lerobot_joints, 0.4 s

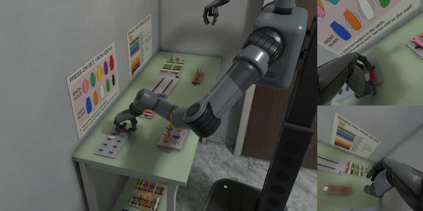R joints 76 132 -78 121 -83 50 -155, 436 -423 353, 0 0 -100, 97 -25 0, 22, tips 17 28 124, 25 66 125, 6 66 124, -13 40 66. L joints 21 56 -52 98 15 -57 78, 580 292 16, 0 0 -100, -95 -31 0, 13, tips 17 -25 108, 26 -65 109, 6 -44 71, -13 -41 63. Torso joints 740. Base. Camera -5 1107 790, 38 -75 -54, -89 -45 0
{"right_j1.pos": 75.7, "right_j2.pos": 132.5, "right_j3.pos": -78.3, "right_j4.pos": 120.9, "right_j5.pos": -83.4, "right_j6.pos": 50.0, "right_j7.pos": -154.7, "right_grip.pos": 22, "right_thumb_x.pos": 16.8, "right_thumb_y.pos": 27.8, "right_thumb_z.pos": 123.6, "right_index_x.pos": 25.2, "right_index_y.pos": 65.8, "right_index_z.pos": 124.7, "right_middle_x.pos": 5.6, "right_middle_y.pos": 65.9, "right_middle_z.pos": 124.1, "right_ring_x.pos": -13.1, "right_ring_y.pos": 40.3, "right_ring_z.pos": 66.3, "left_j1.pos": 21.5, "left_j2.pos": 55.6, "left_j3.pos": -52.2, "left_j4.pos": 97.8, "left_j5.pos": 14.9, "left_j6.pos": -56.6, "left_j7.pos": 77.7, "left_grip.pos": 13, "left_thumb_x.pos": 16.9, "left_thumb_y.pos": -25.1, "left_thumb_z.pos": 108.1, "left_index_x.pos": 25.6, "left_index_y.pos": -64.8, "left_index_z.pos": 109.4, "left_middle_x.pos": 5.6, "left_middle_y.pos": -44.0, "left_middle_z.pos": 71.2, "left_ring_x.pos": -13.2, "left_ring_y.pos": -41.0, "left_ring_z.pos": 63.4, "t1.pos": 739.8, "forward.pos": 0.0, "left.pos": 0.0, "turn_left.pos": 0.0}

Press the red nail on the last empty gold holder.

{"right_j1.pos": 75.7, "right_j2.pos": 132.5, "right_j3.pos": -78.3, "right_j4.pos": 120.9, "right_j5.pos": -83.3, "right_j6.pos": 50.0, "right_j7.pos": -154.7, "right_grip.pos": 23, "right_thumb_x.pos": 17.0, "right_thumb_y.pos": 26.9, "right_thumb_z.pos": 123.6, "right_index_x.pos": 25.3, "right_index_y.pos": 65.8, "right_index_z.pos": 124.7, "right_middle_x.pos": 5.6, "right_middle_y.pos": 66.0, "right_middle_z.pos": 124.0, "right_ring_x.pos": -13.3, "right_ring_y.pos": 40.3, "right_ring_z.pos": 66.4, "left_j1.pos": 21.6, "left_j2.pos": 56.0, "left_j3.pos": -51.9, "left_j4.pos": 98.6, "left_j5.pos": 15.4, "left_j6.pos": -57.2, "left_j7.pos": 77.5, "left_grip.pos": 11, "left_thumb_x.pos": 17.2, "left_thumb_y.pos": -26.2, "left_thumb_z.pos": 107.6, "left_index_x.pos": 25.6, "left_index_y.pos": -62.6, "left_index_z.pos": 108.8, "left_middle_x.pos": 5.6, "left_middle_y.pos": -44.0, "left_middle_z.pos": 71.0, "left_ring_x.pos": -13.2, "left_ring_y.pos": -41.2, "left_ring_z.pos": 63.4, "t1.pos": 739.8, "forward.pos": 0.1, "left.pos": 0.1, "turn_left.pos": 0.0}
